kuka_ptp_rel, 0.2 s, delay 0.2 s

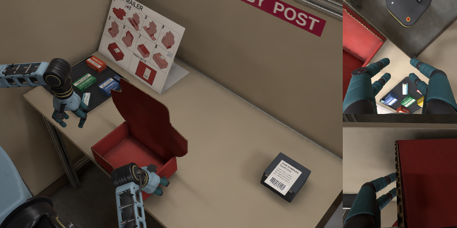R joints 15 30 -48 112 4 -78 -37, 469 -120 845, 56 0 -83, -1 100 0, 3, tips 18 -11 128, 19 8 127, -19 9 128, -19 -10 128. L joints 46 55 -52 122 70 -102 7, 394 210 968, 1 0 -100, -64 76 0, 40, tips 18 28 131, 19 -28 131, -19 -28 131, -19 28 131. Torso joints 753. Base. Camera 37 -578 1919, 48 44 -76, 68 -74 0

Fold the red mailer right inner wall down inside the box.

R: PTP_REL {A1 -0.22, A2 0.21, A3 0.01, A4 0.45, A5 -0.13, A6 -0.08, A7 0.14}
R: GRIP(0.0)
R: SET_index({index_x 0.0, index_y -0.6, index_z -1.7})
R: SET_ring({ring_x 0.0, ring_y 0.0, ring_z 1.0})
L: PTP_REL {A1 -0.07, A2 0.17, A3 0.07, A4 0.50, A5 0.04, A6 -0.05, A7 0.31}
L: GRIP(39.8)
SET_base({forward 43.1, left 7.6, turn_left -1.34})
